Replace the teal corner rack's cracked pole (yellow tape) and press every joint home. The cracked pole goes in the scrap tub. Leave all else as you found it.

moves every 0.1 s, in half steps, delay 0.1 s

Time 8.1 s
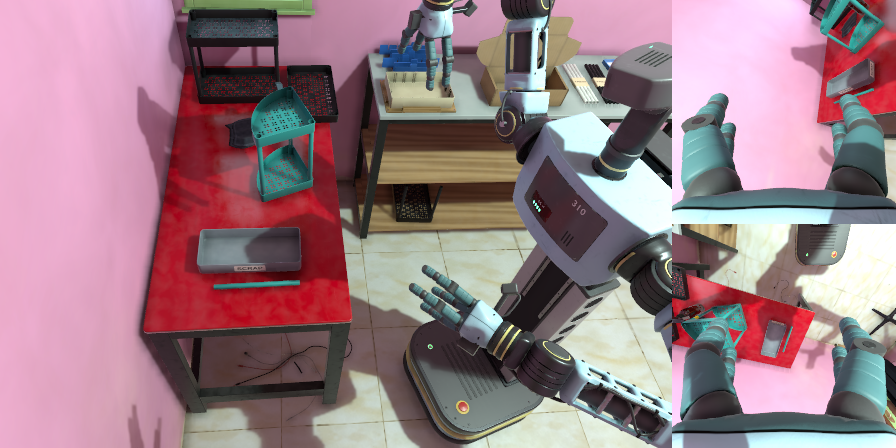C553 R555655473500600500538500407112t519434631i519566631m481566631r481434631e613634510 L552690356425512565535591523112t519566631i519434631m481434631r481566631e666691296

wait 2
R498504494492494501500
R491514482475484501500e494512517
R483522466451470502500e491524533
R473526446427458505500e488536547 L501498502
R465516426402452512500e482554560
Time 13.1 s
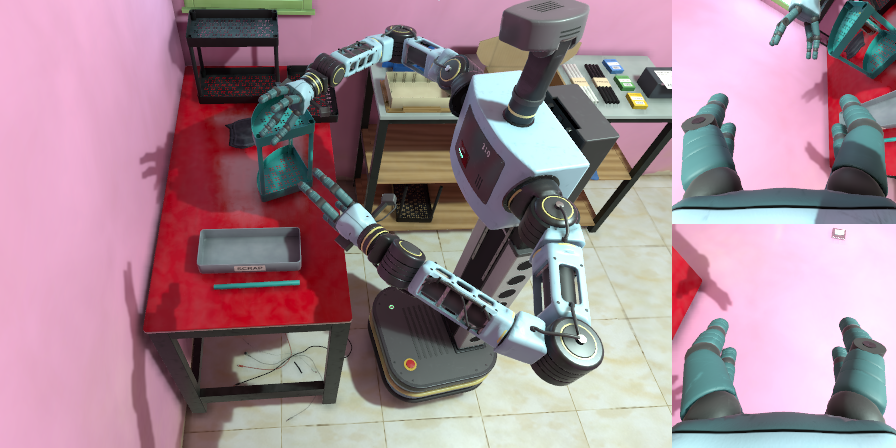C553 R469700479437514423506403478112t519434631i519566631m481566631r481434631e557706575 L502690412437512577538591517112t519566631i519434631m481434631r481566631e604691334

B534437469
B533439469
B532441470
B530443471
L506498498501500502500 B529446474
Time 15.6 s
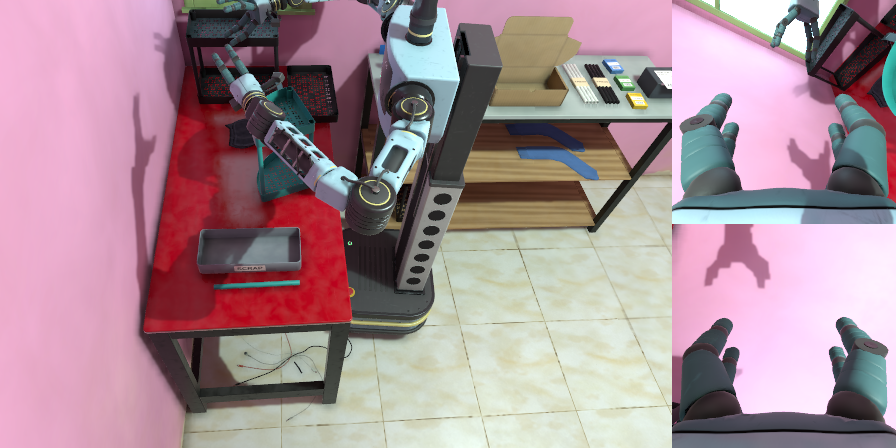C553 R433701577421515441499403476102t519441632i519560632m481560632r481440632e540706651 L449691504457512590540591507102t519558632i519440632m481440632r481559632e530691404

R524526446526492477500t500511500i500489500m500489500r500511500 L552562450493504488500t500489500i500511500m500511500r500489500
R527530436531490475500t500511500i500489500m500489500r500511500 L550578453497506482500t500489500i500511500m500511500r500489500
R529534431532490473500t500512500i500488500m500488500r500512500 L538594466503506473500t500489500i500511500m500511500r500489500
R528536429534488472500t500512500i500489500m500489500r500511500 L523604481507508467500t500489500i500511500m500511500r500489500
R526536434532490473500t500512500i500489500m500489500r500511500 L510604494510508466500t500489500i500511500m500511500r500489500
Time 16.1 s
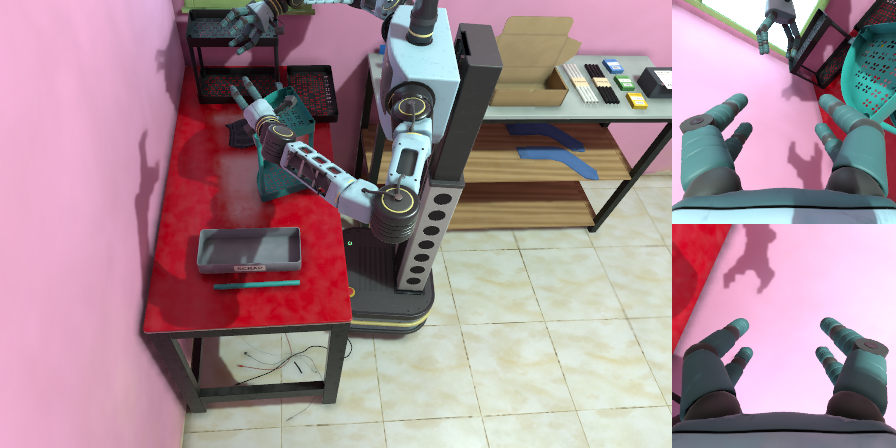C553 R437707566429538441487410458070t519458631i519544631m481544631r481456631e532709647 L459705495461518590550587504071t519543631i519456631m481456631r481544631e542692401

R526534439529490474500t500512500i500488500m500488500r500512500 L505600502514506465500t500488500i500511500m500511500r500489500
R525532441529490474500t500512500i500488500m500488500r500512500 L502600506514506465500t500488500i500512500m500511500r500488500
R527534436530490473500t500505500i500488500m500488500r500512500 L503606507517506459500t500494500i500512500m500512500r500488500
R529536431532490473500t500505500i500494500m500494500r500506500 L503612507518508459500t500494499i500506499m500506499r500494499
R530536426534490472500t500501500i500498500m500498500 L501618508518506457500i500506499m500506499r500495499
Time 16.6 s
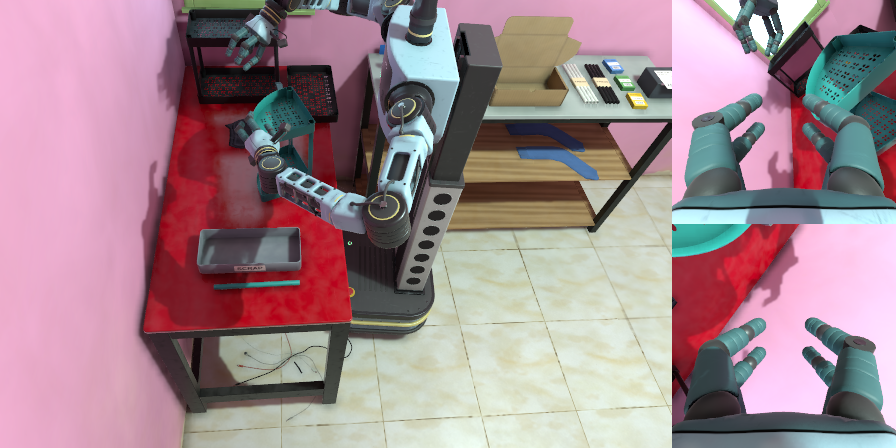C553 R443715553443563448474426438037t519475631i519528631m481528631r481472631e517711637 L460727495471518594571570508038t519526632i519471632m481471632r481528632e538700402

R528538427535490469500t500508499i500492498m500492498r500508498 L501622508518506457500t500493499i500508498m500508498r500492498e476590533
R528538427535488469500t500501499i500498499m500498499r500502499 L501622508517506455500t500499500i500502500m500502500r500498500e482598541
R530538428533488470500t500501500i500498500m500498500r500501500 L501622508520508456500t500494499i500510498m500510498r500490498e485606551
R530538428534488472500t500497500 L502620510520508456500t500502501i500498501m500499501r500502501e489606560
R530538428534490472500 L502622510518506457500e489604571
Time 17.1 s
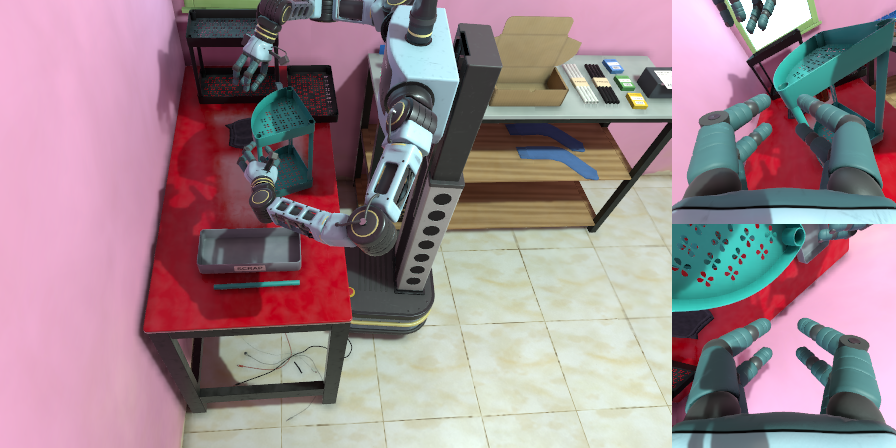C553 R449724537463585463466450420028t519478631i519522631m481522631r481478631e501708620 L459752497482512598590542512026t519521631i519479630m481479630r481521630e533719409

R528538427534490472500t500499500 L500620511518506457500t500504501e491600583
R528540427533490470500 L501614513516506458500t500502500e487590589
R528540429533490470500 L503600514514506463500r500501500e485576589
R528540434530490473500 L503582514510504470500m500499500e483556579
R525534443527490477500 L502558512507502478500e485538561
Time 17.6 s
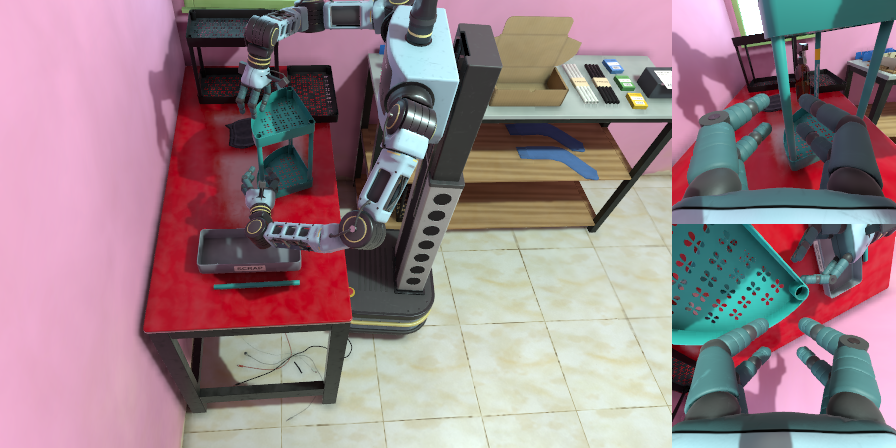C553 R455734522486598484465480408030t519477631i519523631m481523631r481477631e492703597 L459777499490503599599511510030t519523631i519477631m481478631r481523631e530740426

R521530453521492483500 L502536510503502486500e488522541
R516522468515496488500
R512516480508498493500
L501500502
hold
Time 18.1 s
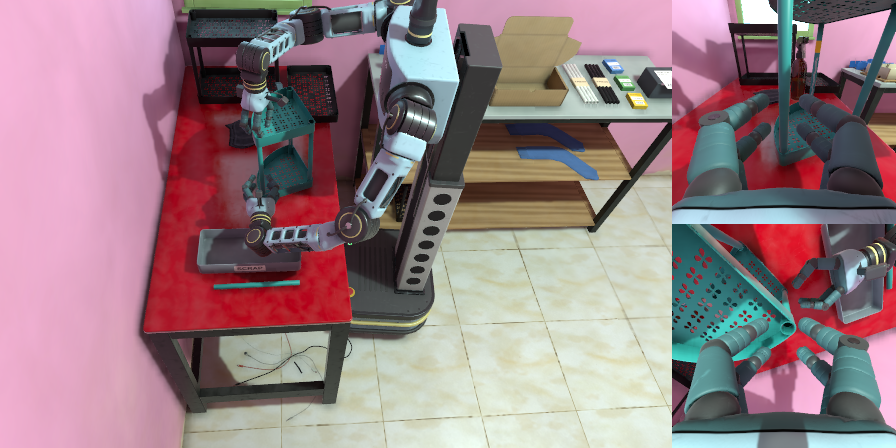C553 R458740512500600499468499405030t519477631i519523631m481523631r481477631e490701581 L459785500492500600600500508030t519523631i519477631m481477631r481523631e529745435

hold
L503498501
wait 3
R501498504
hold
R501500504
hold
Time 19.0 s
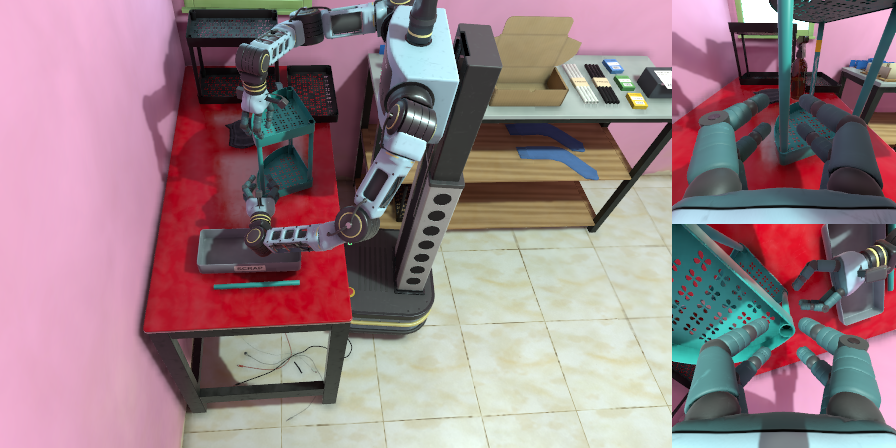C553 R459740512500600500468500405030t519477631i519523631m481523631r481477631e490701580 L459785500492500600600500508030t519523631i519477631m481477631r481523631e529745435

hold
hold
R503508503 L501500513
R503520503 L500500523
R503534503 L499500537e499514526
R501540502 L498500544e498514529
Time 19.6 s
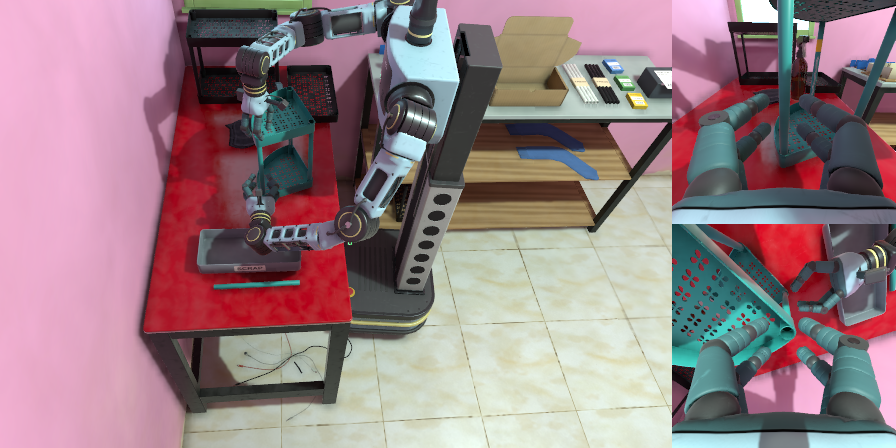C553 R459743512500600500468500405030t519477631i519523631m481523631r481477631e491702580 L459785502492500600600500508030t519523631i519477631m481477631r481523631e528745435

R503538501 L499498541
R503532501 L500498534
R503520501 L502498521
hold
hold
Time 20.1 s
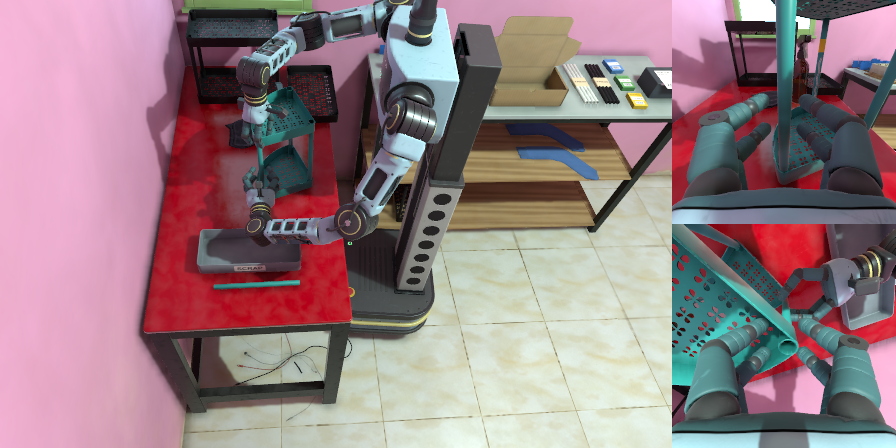C553 R459750512500600500468500405030t519477631i519523631m481523631r481477631e491706581 L458785509492500600600500508030t519523631i519477631m481477631r481523631e528747439

Rt500504500i500495500m500495500r500505500 Lt500495500i500505500m500505500r500495500
hold
Rt500504500i500495500m500495500r500505500 Lt500495500i500506500m500505500r500495500
Rt500504500i500495500m500495500r500505500 Lt500495500i500506500m500505500r500495500
Rt500504500i500495500m500495500r500505500 Lt500495500i500506500m500505500r500495500
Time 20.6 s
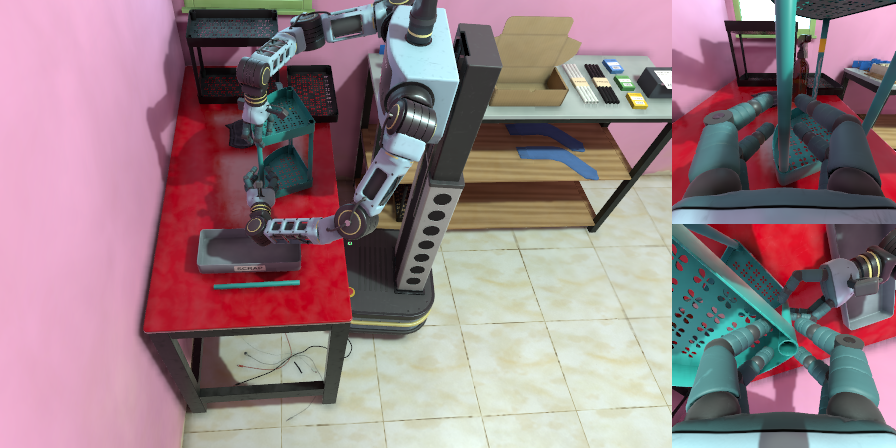C553 R459750512500600500468500405021t519481631i519518631m481518631r481481631e491706581 L458785509492500600600500508020t519518631i519482631m481482631r481518631e528748440

Rt500504500i500495500m500495500r500501500 Lt500495500i500506500m500505500r500495500
Rt500504501i500495500m500495500 Lt500495500i500506500m500505500r500495500
Rt500504501i500495500m500495500 Lt500499500i500501500m500503500r500495500
Rt500505500i500495500m500495500 Lt500493497i500511495m500510496r500490496
Rt500506500i500494500m500495500 Lt500481490i500529483m500528484r500473484
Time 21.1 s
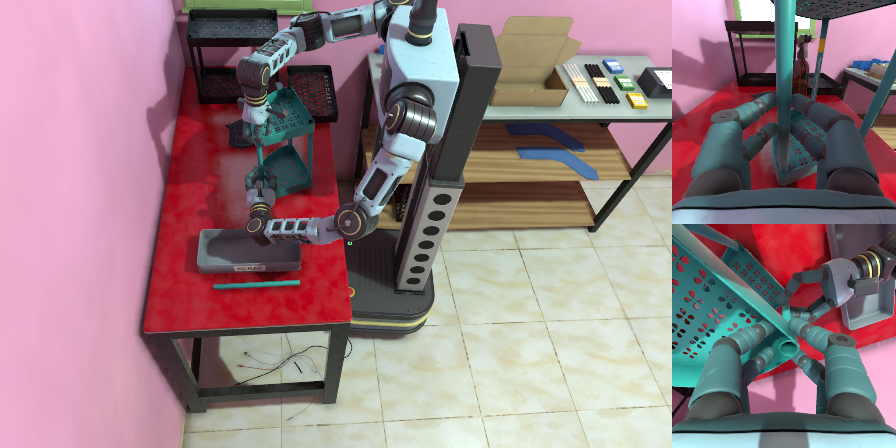C553 R459750512500600500468500405009t519486632i519512631m481511631r481482632e491706581 L458785509492500600600500508012t519514632i519486632m481486632r481514632e528748440

Rt500502499i500498499m500498499r500502499 Lt500471482i500542468m500541469r500460470
Rt500513494i500481490m500481490r500520492 Lt500470480i500544464m500543465r500458466
Rt500524486i500465476m500466476r500536479 Lt500471481i500543465m500542466r500459467
Rt500531479i500457463m500458464r500543468
Rt500529480r500541469
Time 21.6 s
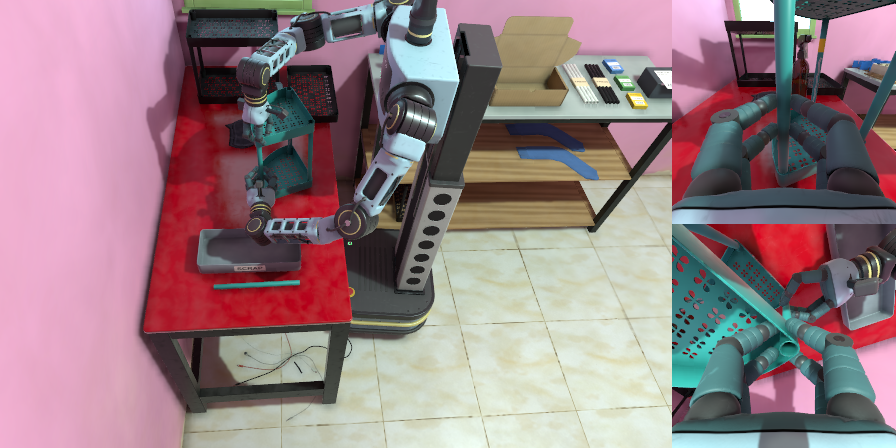C553 R459750512500600500468500405002t518491630i519509631m481508630r481487630e491706581 L458785510492500600600500508008t519512630i519488631m481488631r481512630e528748440

Ri500459465m500460466r500539471 L501502502
R503496503t501527482 L501506502
R503492503 L501508502
R503488503 L503510501
R503484503 L503514501
R503480503 L502516499
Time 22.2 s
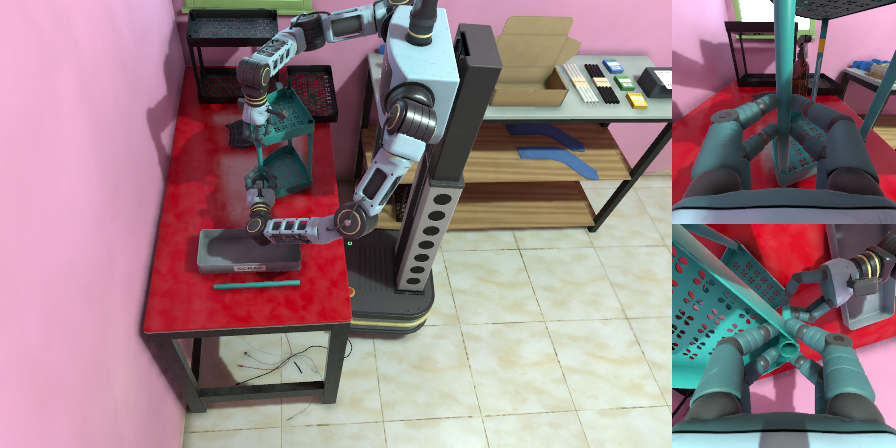C553 R459750512500600500468500405000t517492629i519508630m481508630r481487630e491706581 L458786510492500600600500508008t519512630i519488631m481488630r481512630e528748440

hold
R503480501r500540469 L504516499
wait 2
R503478501
R503476501501498497500 L504518499
hold
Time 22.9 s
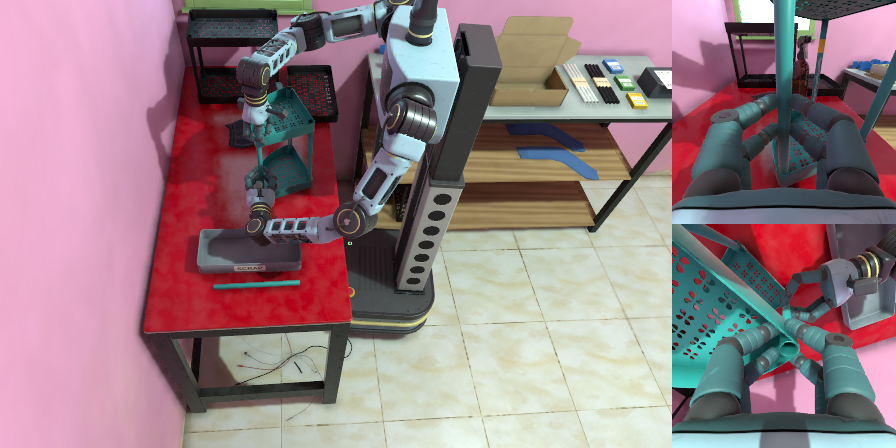C553 R459750512500600500468500405000t517492629i519508630m481508630r481488630e491706581 L458786510492499600600501508008t519512630i519488631m481488630r481512630e528748441

R503474501
L504520499
R503472501
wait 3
R503472501 L504518499
hold
R503470501
hold
hold
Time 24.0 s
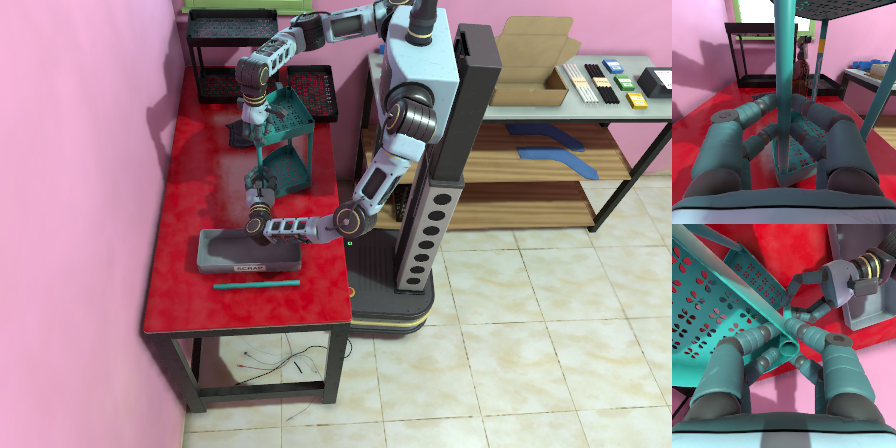C553 R458750512501600501468501405000t517492629i519508630m481508630r481488630e491706580 L458786510492499600600501508008t519512630i519488631m481488630r481512630e528748441

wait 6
R504470499
hold
hold
R503470501
hold
hold
hold
R502470499499498503500
hold
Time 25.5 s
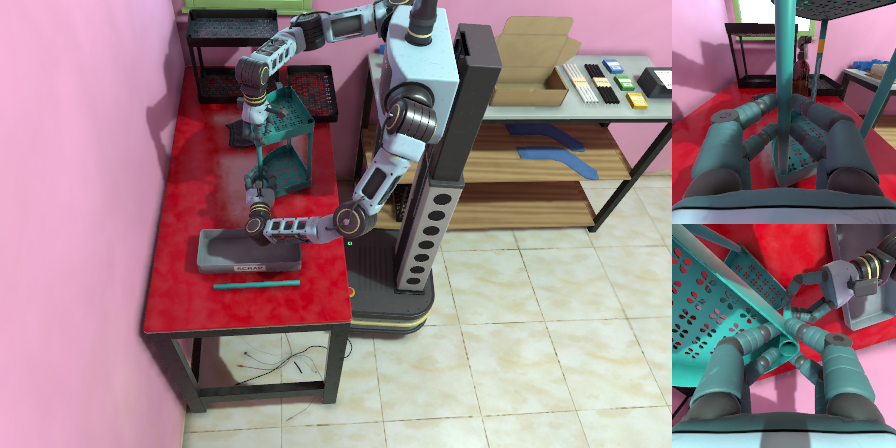C553 R459749512501600501468501405000t517492629i519508631m481508630r481488630e491706580 L458786510492499600600501508008t519512630i519488631m481488630r481512630e528748441

hold
hold
hold
hold
hold
hold
hold
hold
hold
hold
R503470501
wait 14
R502468499
hold
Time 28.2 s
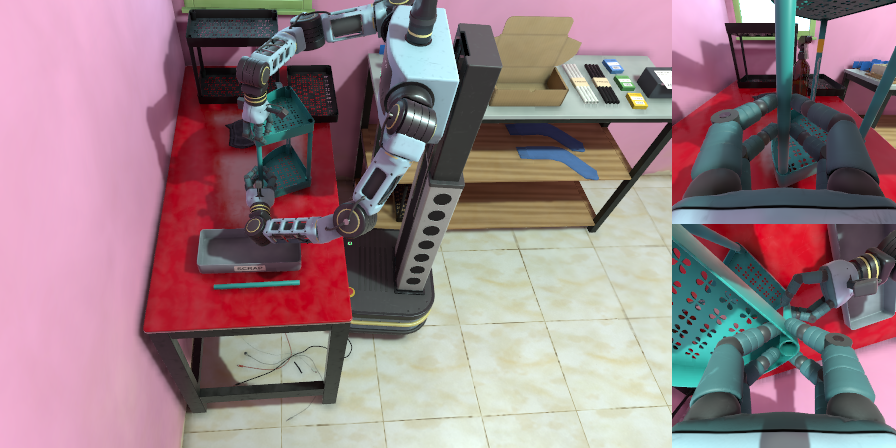C553 R459749512500600500468501405000t517492629i519508631m481508630r481488630e491706581 L458786510492499600600501508008t519512630i519488631m481488630r481512630e528748441

hold
hold
R503470501498500501500
hold
hold
hold
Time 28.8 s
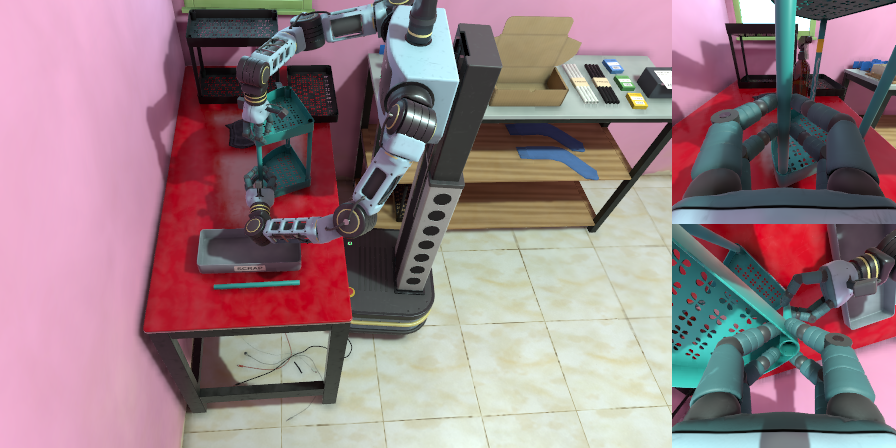C553 R459749512500600500468500405000t517492629i519508631m481508630r481488630e491706581 L458786510492499600600501508008t519512630i519488631m481488630r481512630e528748441

R502472499
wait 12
R503470501
hold
hold
hold
hold
hold
hold
hold
hold
R502470499
hold
hold
hold
hold
hold
hold
hold
R503470501499500503500
hold
hold
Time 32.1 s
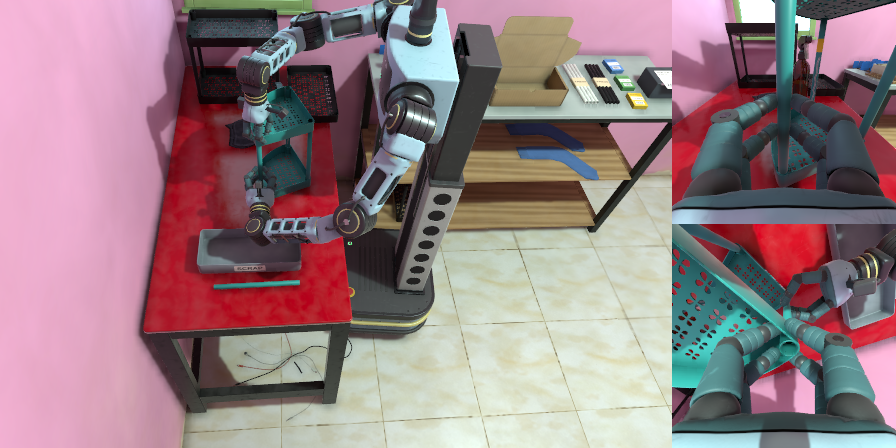C553 R459749512500600500468500405000t517492629i519508631m481508630r481488630e491706581 L458786510492499600600501508008t519512630i519488631m481488630r481512630e528748441

R502470499
hold
hold
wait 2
R503470501
hold
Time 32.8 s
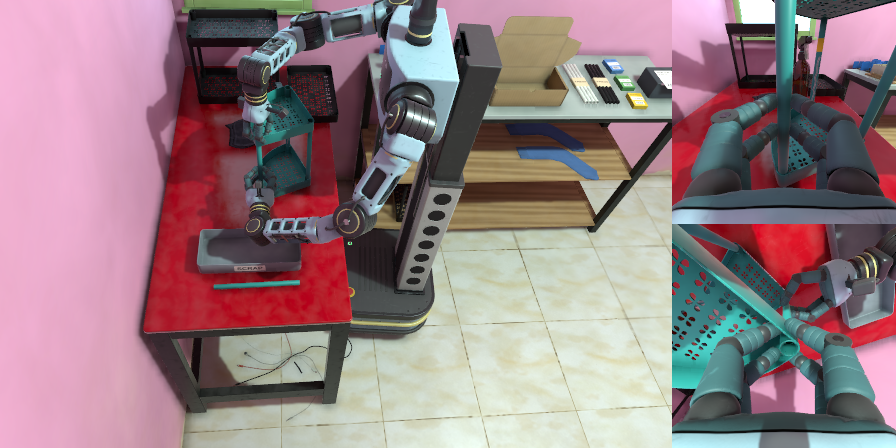C553 R459749512499600500468500405000t517492629i519508631m481508630r481488630e491706581 L458785510492499600600501508008t519512630i519488631m481488630r481512630e528748441

hold
hold
hold
hold
L507522497497500497500
hold
hold
hold
hold
hold
R503476503 L508520499
hold
R503478503
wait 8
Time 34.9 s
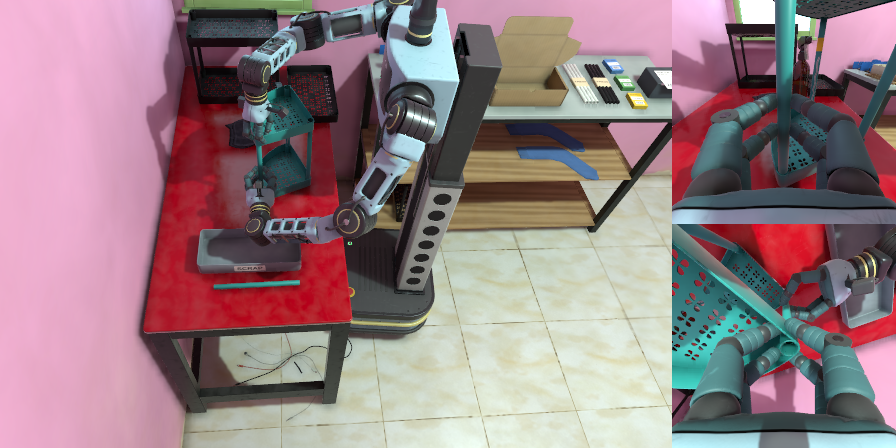C553 R459748512499600500468499405000t517492629i519508631m481508630r481488630e491706581 L458785510492499600600501508008t519512630i519488631m481488630r481512630e528748441

hold
hold
R503476501499498503500
hold
hold
R503476503500500500500
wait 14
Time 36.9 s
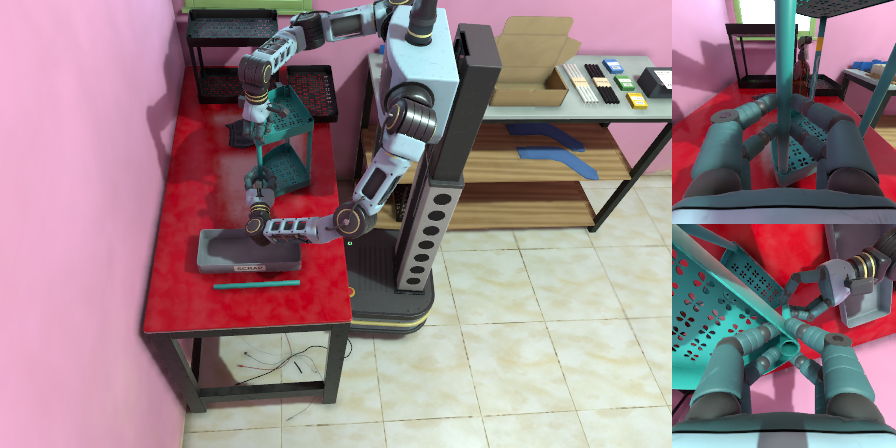C553 R459748512498600499468499405000t517492629i519508631m481508630r481488630e491706581 L458785510492499600600501508008t519512630i519488631m481488630r481512630e528748441

hold
hold
hold
hold
R503476503
hold
hold
hold
hold
hold
hold
hold
hold
hold
hold
hold
R503476501499500503500
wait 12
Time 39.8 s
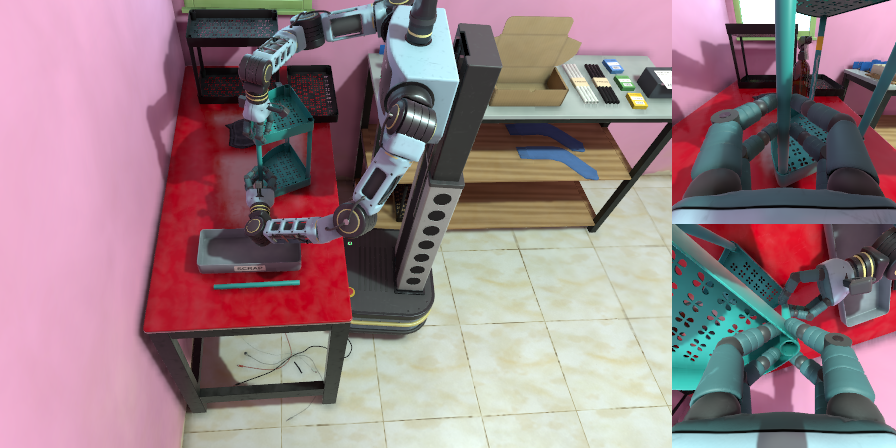C553 R459748512497600499468498405000t517492629i519508631m481508630r481488630e491706582 L458786510492499600600501508008t519512630i519488631m481488630r481512630e528748441

hold
hold
hold
R503476503499500503500
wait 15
L506520500
hold
hold
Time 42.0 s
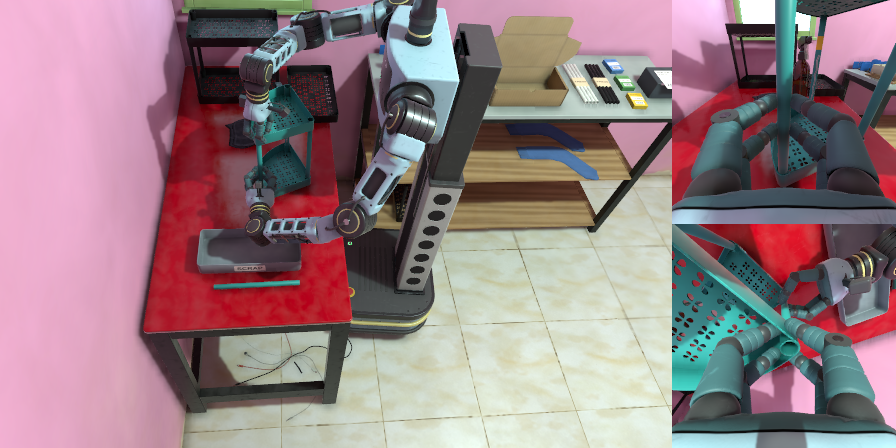C553 R459748512497600498468497405000t517492629i519508631m481508630r481488630e491706582 L458786510492499600600501508008t519512630i519488631m481488630r481512630e528748441

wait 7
R503476503499500503500
hold
hold
hold
R503476501
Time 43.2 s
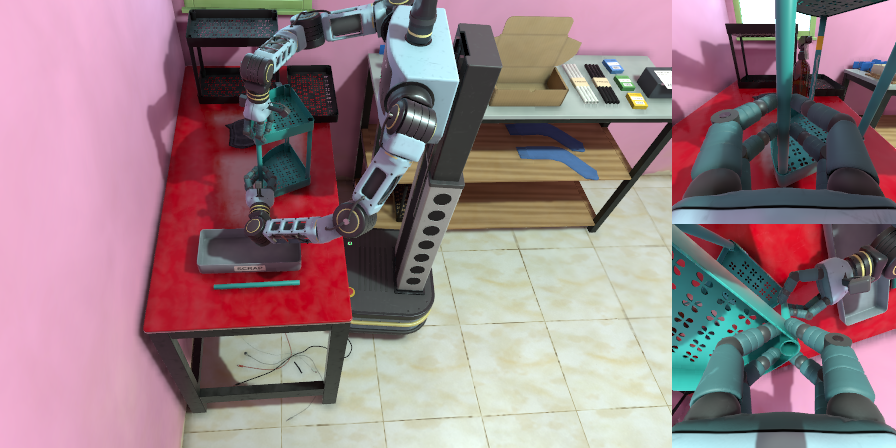C553 R459748512496600498468497405000t517492629i519508631m481508630r481488630e491706583 L458786510492499600600501508008t519512630i519488631m481488630r481512630e527748441

hold
hold
hold
hold
hold
hold
hold
hold
hold
hold
hold
R503476503
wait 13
R503476501499500503500
hold
hold
hold
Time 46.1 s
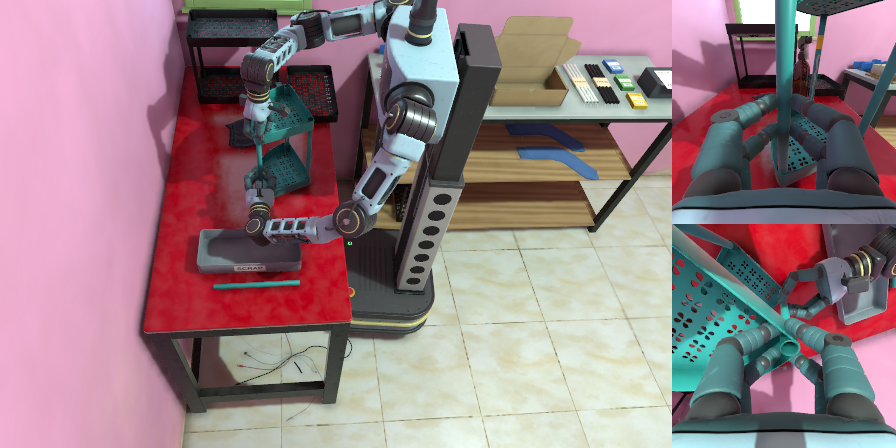C553 R459747512495600497468496405000t517492629i519508631m481508630r481488630e491706583 L458786510492499600600501508008t519512630i519488631m481488630r481512630e527748441

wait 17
R501476504
hold
hold
hold
hold
hold
hold
hold
hold
hold
hold
hold
hold
R503476501
hold
hold
hold
hold
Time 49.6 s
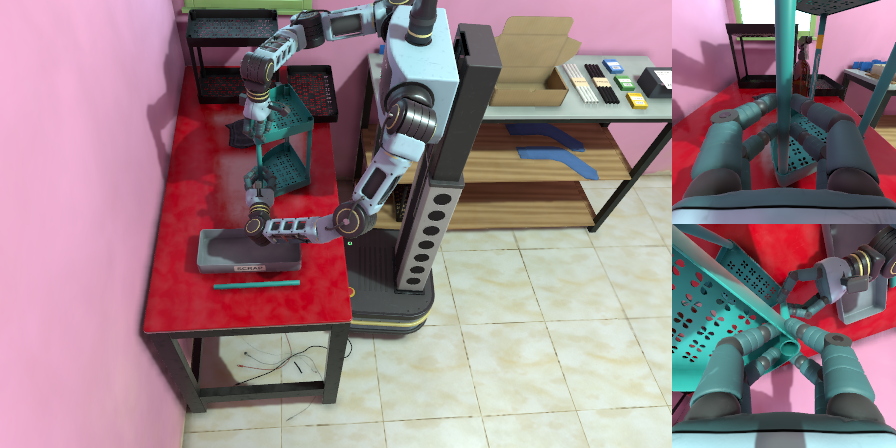C553 R459747512495600497468496405000t517492629i519508631m481508631r481488630e491706583 L458786510492499600600501508008t519512630i519488631m481488630r481512630e527748441

hold
hold
L508520499
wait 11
R503480503
hold
hold
hold
hold
hold
hold
R501480502
hold
hold
hold
R503480501
hold
hold
hold
hold
hold
hold
hold
hold
hold
hold
R501478502
hold
hold
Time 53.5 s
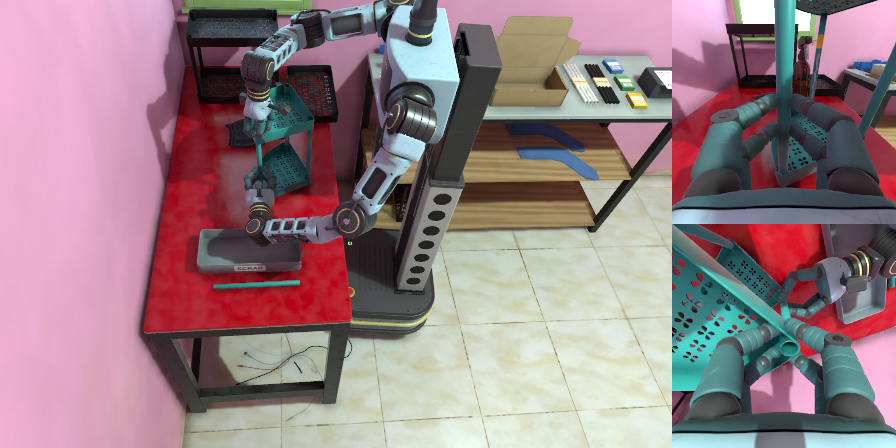C553 R459746512495600497468496405000t517492629i519508631m481508630r481488630e491705583 L458786510491499600600501509008t519512630i519488631m481488630r481512630e527748441

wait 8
R503478503
hold
hold
hold
hold
hold
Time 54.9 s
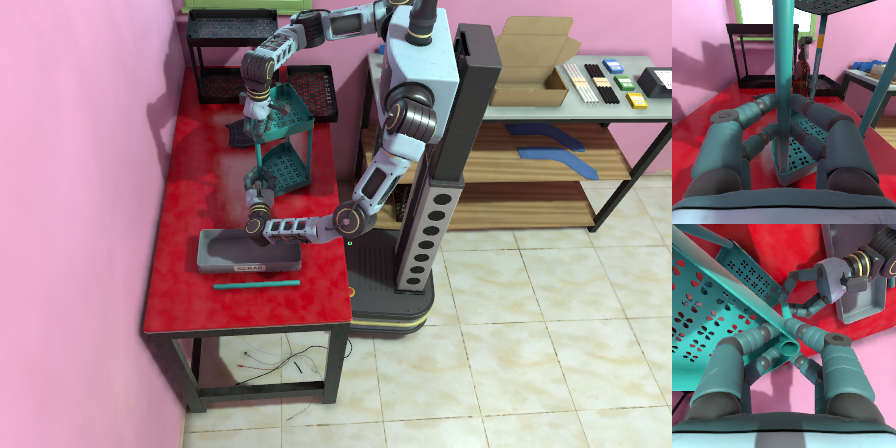C553 R459746512495600497468496405000t517492629i519508631m481508630r481488630e491705583 L458786510491498600600501509008t519511630i519488631m481488630r481512630e527748441

R501480502
L509518501
R503484501 L509514501
R503486501 L509512501
R503488501 L509508501
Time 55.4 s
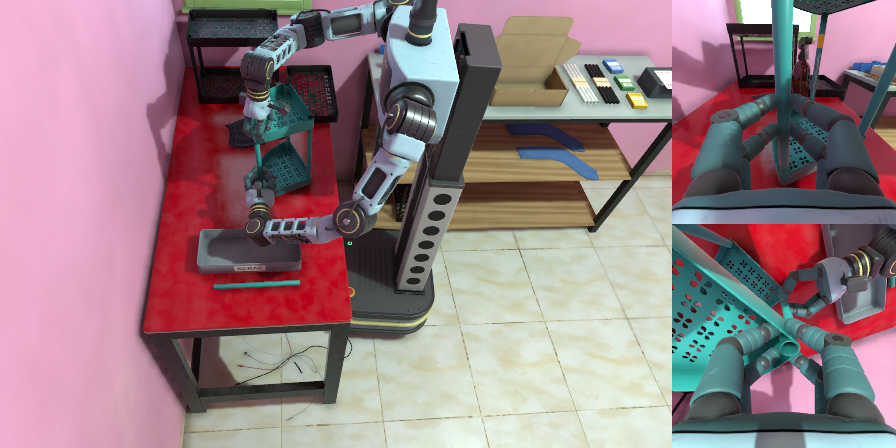C553 R459746512495600497468496405000t517492629i519508631m481508630r481488630e491705583 L458786510491498600600500509007t519511630i519487631m481488630r481512630e527748441

R503490501t501521487i500467476m500467476r500532479 L509504501t499478488i500535477m500534478r500466478
R501492504t501508497i500487494m500487494r500512495 L506502500t500492496i500513494m500513494r500487494
R501494504t500499500i500501500m500501500r500499500 L506500500t500501500i500499500m500499500r500501500
R501496504t500497500i500503500m500503500r500497500 Lt500503500i500497500m500497500r500503500
R503498503t500495499i500505499m500504499r500496499 L505500502t500505500i500496500m500496500r500505500
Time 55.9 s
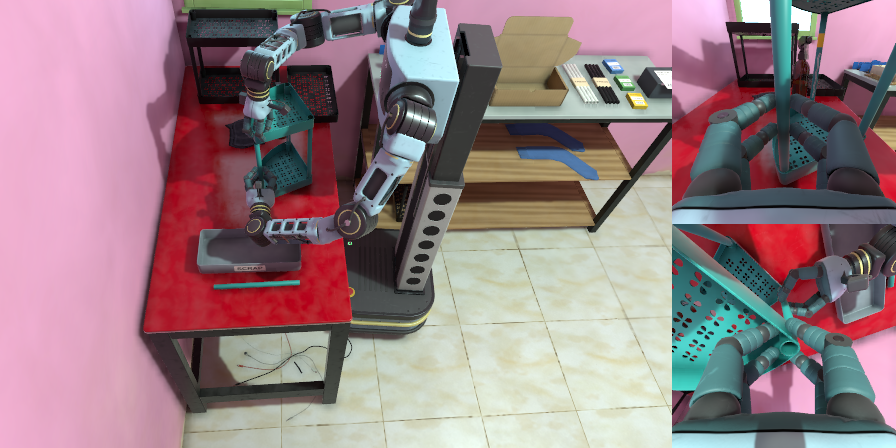C553 R459746512495600497468496405003t517490630i519510631m481510631r481486631e491705583 L458785509491500600600500509011t519512630i519485631m481486631r481513631e528748440

Rt501488500i500514499m500514499r500489499 Lt500510501i500491500m500491500r500510500
R503496503t502486501i500516500m500514500r500487500 L502496499
R503488503t502491501i500511500m500510500r500488500 L503496490i500494500r500506500
R503478503500502500500t501497501i500504500r500497501 L506498483i500498500
R508468503500508500500r500503501 L516498475498504501500m500499500
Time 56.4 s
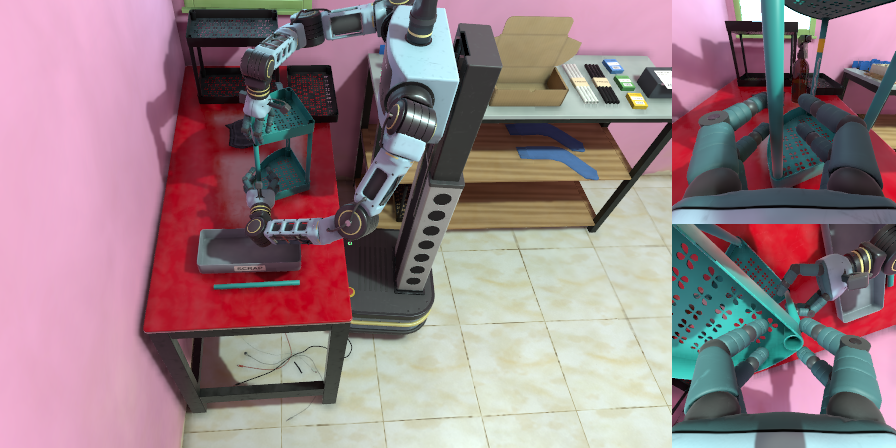C553 R459744512495600497468496405032t518476630i519524631m481523631r481473630e491705583 L458785508492500600600500508030t519522631i519476631m481477631r481523631e528748440

R512462504498514501500i500499500e497484503 L528496472498508501500i500501500
R517466506496524501500e497486508 L549494477495516504500
R523470508494532502500e496482519 L572494485493522505500
R526478511494540502500e497480525 L593494503491530505500
R530484512494544502500e498488522 L605492522491534505500
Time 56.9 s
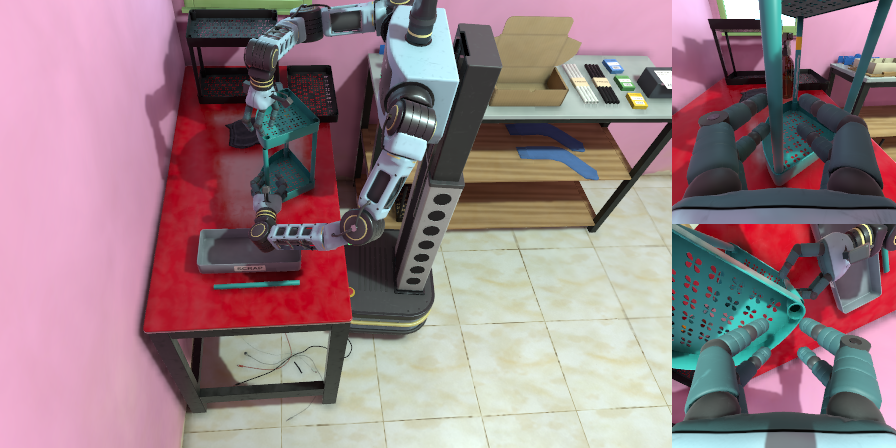C553 R461737513493600496454493411031t518477631i519524631m481524631r481477631e490702584 L468785503501503600600502499030t519523631i519476631m481476631r481523631e532746434

R533492513494546500500e500498522 L606494543495534504500
R535494514494546500500e500496522 L601498557500532500500
R538498515495548498500e500488528 L585502564504524499500
R538500515497548497500 L567504564507518495500
R539502517496548495500 L547504555
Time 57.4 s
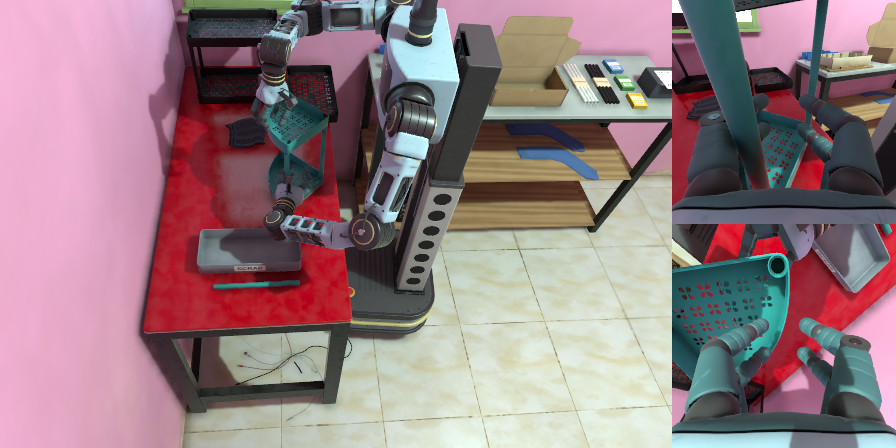C553 R468736515491599495427490432030t518477631i519523631m481524631r481477631e490700590 L488785513522505597597503478030t519523631i519477631m481476631r481523631e537746430

R540502521496546495500e502494527 L531502542505506496500
R542500525495546493500e503488535
R541500529495546493500e504492539 L509500512
R541500534495548491500
R541500535495548491500
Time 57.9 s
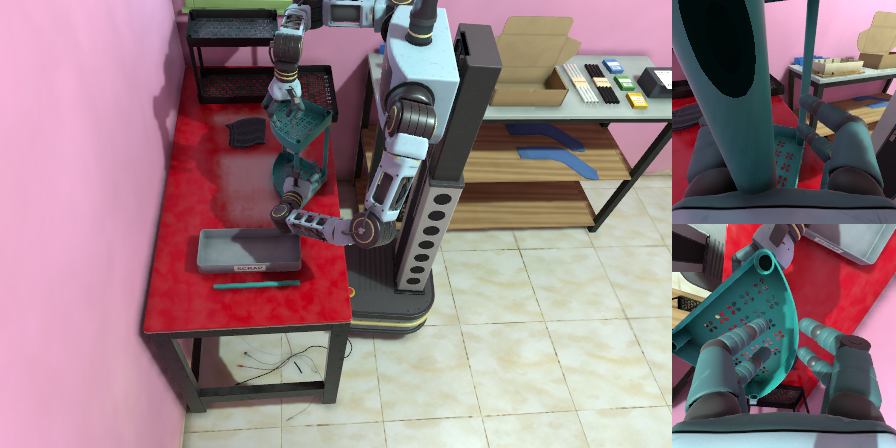C553 R476736520493600494408491462030t518477631i519523631m481524631r481477631e491698596 L493785519526502597597502474030t519523631i519477631m481476631r481523631e538748433

R541500535495548493500
R543502533497546493500
R546504530498546494500e508500531
R549506526500546496500e506486526
R550506524503546497500e503482520
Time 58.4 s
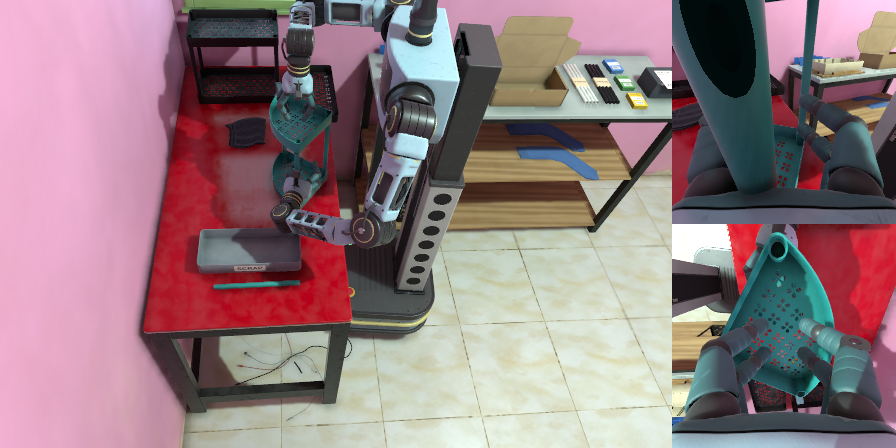C553 R485737526495600493400495496030t518477631i519523631m481524631r481477631e492700604 L493785519526502597597502474030t519523631i519477631m481476631r481523631e538748434

R549508522503546497500e503490514
R545510517503542497500
R538510515504536499500
R530510510502526499500
R520508507502516499500
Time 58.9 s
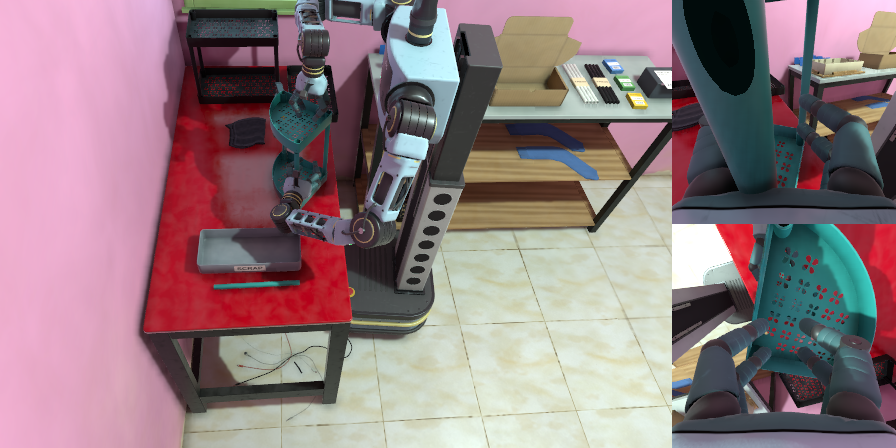C553 R494739530495600497404496526030t518477631i519523631m481524631r481477631e493698607 L493785519526502597597502474030t519523631i519477631m481476631r481523631e538748433

R512504504
R506502504500504500500
hold
hold
R503498501
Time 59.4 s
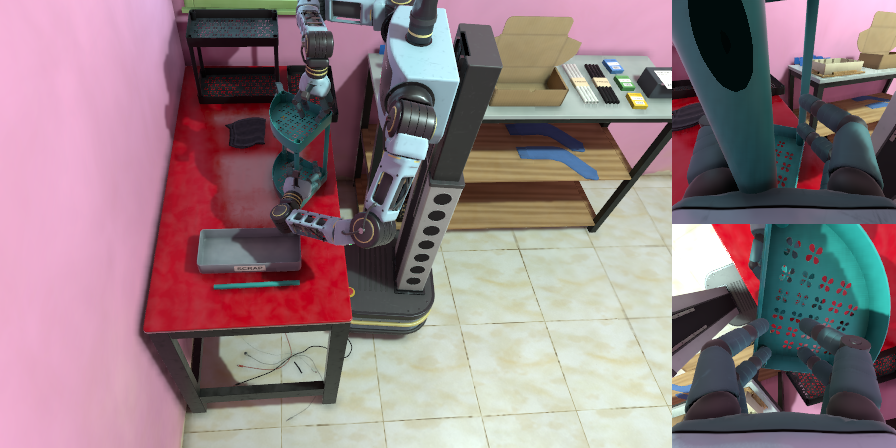C553 R496740531495600497405496532030t518477631i519523631m481524631r481477631e493699607 L493785519526502597597502474030t519523631i519477631m481476631r481523631e538748433

hold
R503498501502498499500 L506498500500498500500
R505498502502494499500 L512500498500496500500
R510498505504488499500e499490503 L522500496500490500500
R516498507504482500500e499476503 L532500499500486500500
R520496512508476499500e499468503 L543500507500484500500e546492474
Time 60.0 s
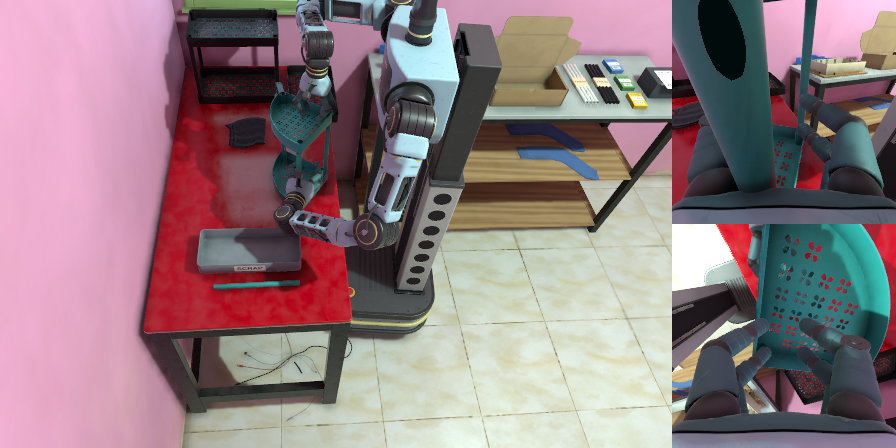C553 R497740531495600498404496528030t518477631i519523631m481524631r481477631e493699607 L495785519522502597597501478030t519523631i519477631m481476631r481523631e541748432

R525496516510468498500e498474501 L550500519499482498500e549494477
R528496517510464498500 L550500530499482498500
R529496519512460498500e498480494 L545498539499486498500i500500499
R529496519512460498500e497472497 L534498538498490501500
R529496519512460498500e499464498 L524498534
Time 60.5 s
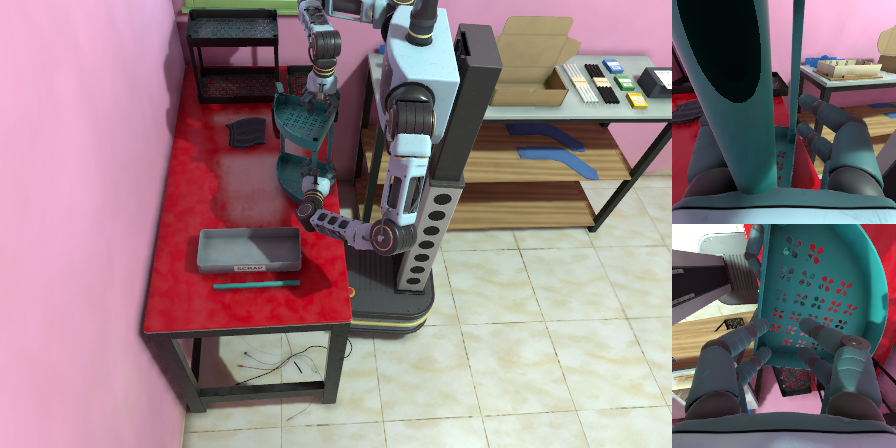C553 R502739535496600505400496503030t518477631i519523631m481524631r481477631e493693607 L505785524511502599599500489029t519523631i519477631m481476631r481523631e551747428

R527498515510464498500e499476496 L516498524
R523500515510468498500 L510500515500498500500
R520500512508476499500
R514502508506484500500
R508502505504490499500
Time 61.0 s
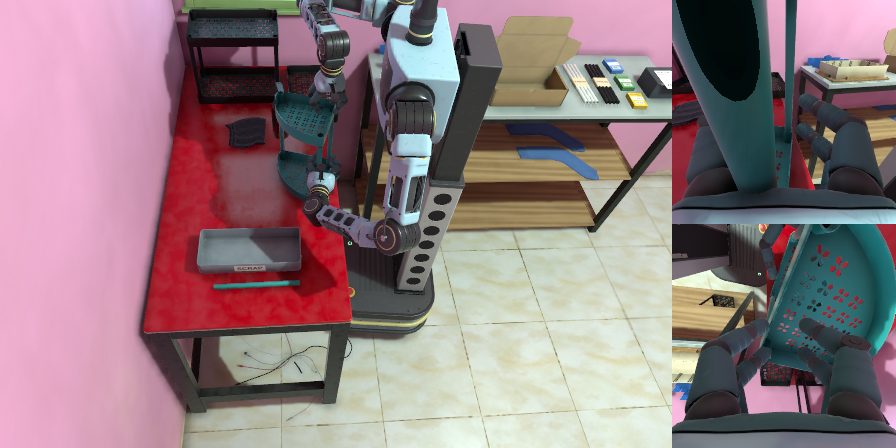C553 R507739538495599511402497479030t518477631i519523631m481524631r481477631e493689606 L507785528508502600600501492030t519523631i519477630m481476631r481523631e553748429

hold
R503500503500498500500
hold
hold
hold
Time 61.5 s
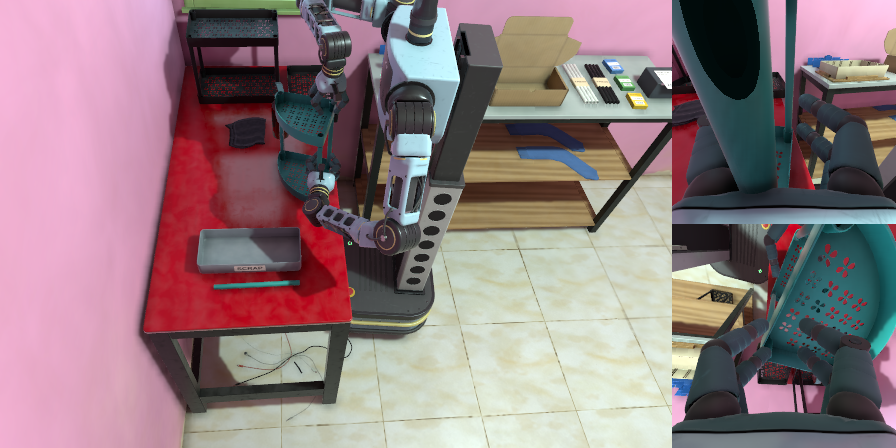C553 R507739538495599512403498476030t518477631i519523631m481524631r481477631e492689606 L507785528508503600600501492030t519523631i519477630m481476631r481523631e553748429

R501500504499498498500 L500502489498500501500
R502498510498494494500 L500504477
R502498516496488491500 L502506471496498501500
R502496523498484488500 L505508474496494501500
R503496531495478482500 L512506491496486501500
R503496535494474479500 L520504512498478501500
